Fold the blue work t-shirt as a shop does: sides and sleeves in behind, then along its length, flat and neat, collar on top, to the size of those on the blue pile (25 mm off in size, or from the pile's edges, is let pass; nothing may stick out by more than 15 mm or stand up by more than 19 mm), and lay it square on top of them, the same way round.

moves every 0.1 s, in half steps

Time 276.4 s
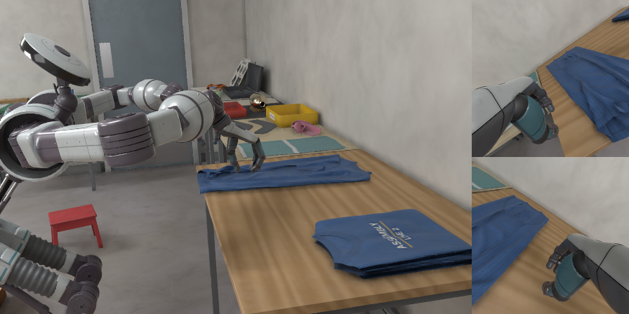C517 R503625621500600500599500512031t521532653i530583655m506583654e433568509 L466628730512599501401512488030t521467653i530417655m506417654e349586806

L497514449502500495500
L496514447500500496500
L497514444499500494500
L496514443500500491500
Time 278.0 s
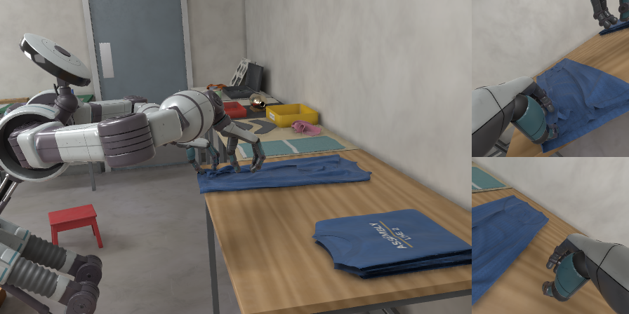C517 R503625621500600500599500512031t521532653i530583655m506583654e433568509 L466648696531595504406531487030t521467653i530417655m506417654e374599796

L500514500
L500504500
hold
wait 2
L500502500499500503500t500498500i500504500m500503500
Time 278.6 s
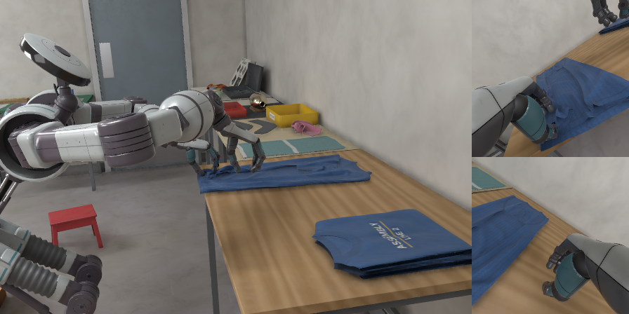C517 R503624621500600500599500512031t521532653i530583655m506583654e433568509 L466649696530595504406531487030t521467653i530417655m506417654e374600796

L500502500500500504500t500496500i500505500m500505500
L502502499499500507500i500505500
L502502499499500507500t500497500i500505500m500505500
L497502499t500497500i500505500m500505500
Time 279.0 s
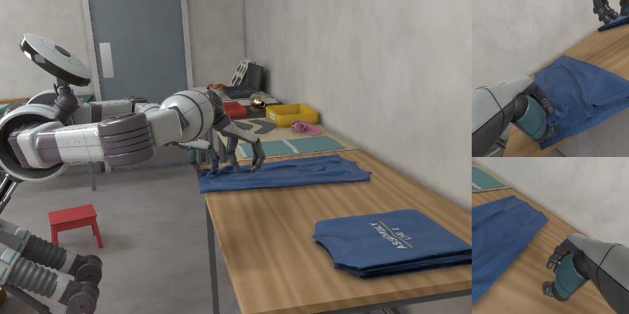C517 R503625621500600500599500512031t521532653i530583655m506583654e433568509 L466650696526596503404526487020t522463653i530423655m506423654e375599796

L496502500501500502500t500497500i500505500m500505500
Lt500497500i500506500m500505500
L497502499t500497500i500506500m500505500
L496502500499500503500t500496500i500506500m500505500
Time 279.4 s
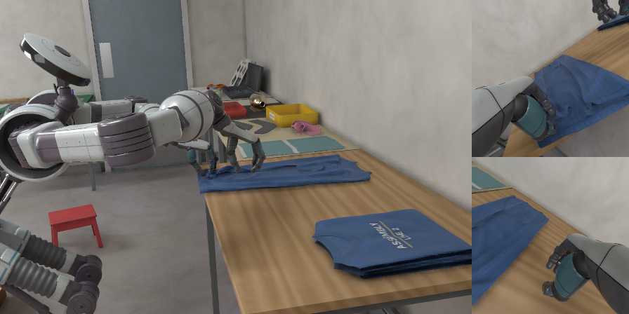C517 R503625621500600500599500512031t521532653i530583655m506583654e433568509 L465650696525597503404526487010t522459653i530430655m506429655e375599796

L496502500i500506500m500505500
L497502499t500496501i500506500m500505500
L497502499t500496500i500507499m500505500
L496502500t500496500i500506499m500505500
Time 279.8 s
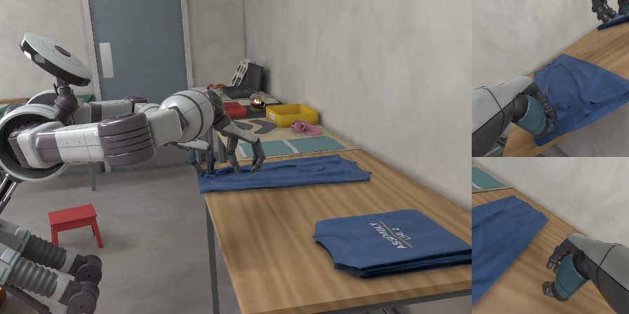C517 R503624621500600500599500512031t521532653i530583655m506583654e433568509 L464650696525597503404525487000t522455653i530436655m506435655e375599796

Lt500494500m500505500
Lm500504500
Lt500494500
L500502500t500492497i499508497m500503498
Lt502478492i498517494m501508496
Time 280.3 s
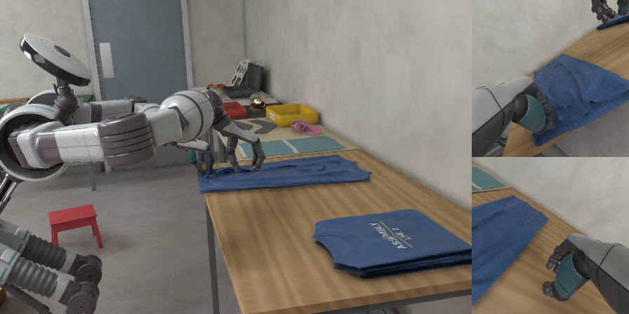C517 R503624621500600500599500512031t521532653i530583655m506583654e433568509 L464650696525597503404525487000t522453654i530436655m506439655e375599796

Lt504465485i498525489m501512494
Lt505462482i498527487m501512493
hold
Lm502509495
